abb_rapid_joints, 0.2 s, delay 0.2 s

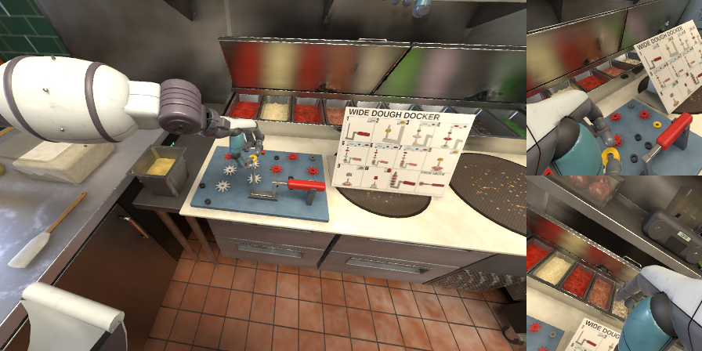R joints 112 35 -53 102 68 -112 54, 682 -125 1461, 0 0 -100, 100 0 0, 119, tips 21 -14 152, 30 130 154, 6 130 155. L joints 122 69 -113 134 62 -44 69, 559 153 1109, -4 -32 -95, -97 25 -4, 9, tips 24 -36 133, 27 -76 135, 9 -56 81. Torso joints 526. Base. Head 14 48. Camera 156 20 1500, 65 17 -74, 25 -97 0
T_ROB_R: MoveAbsJ [112.0,35.2,-52.5,101.9,67.9,-111.6,54.2], vmax, fine, tool0;
T_ROB_R: g_MoveTo 119.0;
T_ROB_R: Set_thumb [21.3,-13.6,151.9];
T_ROB_R: Set_index [30.0,129.6,153.6];
T_ROB_R: Set_middle [5.7,130.2,154.5];
T_ROB_L: MoveAbsJ [122.3,68.8,-112.9,133.7,62.0,-44.3,68.8], vmax, fine, tool0;
T_ROB_L: g_MoveTo 9.4;
T_ROB_L: Set_thumb [24.1,-36.0,133.4];
T_ROB_L: Set_index [26.7,-75.8,135.3];
T_ROB_L: Set_middle [8.6,-55.8,80.7];
Set_torso [526.0];
Set_base [0.0,0.0,0.0];
Set_head [14.5,47.7];

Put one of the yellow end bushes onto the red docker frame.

T_ROB_L: MoveAbsJ [118.2,68.5,-113.3,133.0,56.8,-42.4,70.7], vmax, fine, tool0;
T_ROB_L: g_MoveTo 0.0;
T_ROB_L: Set_thumb [24.2,-39.2,132.3];
T_ROB_L: Set_index [27.4,-72.0,133.5];
T_ROB_L: Set_middle [8.6,-55.8,80.8];
Set_base [0.0,-0.1,0.0];
Set_head [14.4,47.6];
